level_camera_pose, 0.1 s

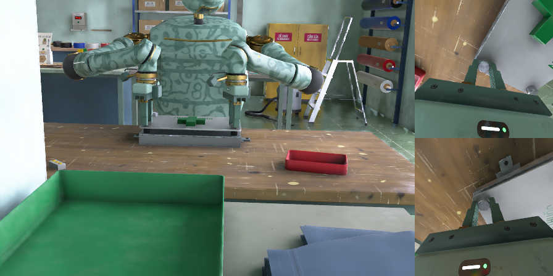R -186 303 1457, -1 100 0, 25 0 97, 26. L 91 301 1446, 0 100 -1, -27 1 96, 26. Base. Camera 377, 1 24 97, 100 -2 0
R454576614499600500525500597026 L523575611500600499473501596026 B500500500

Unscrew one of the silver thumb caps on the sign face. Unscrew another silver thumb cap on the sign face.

R454576614499600501477499597001 L523575611500600499431500573000
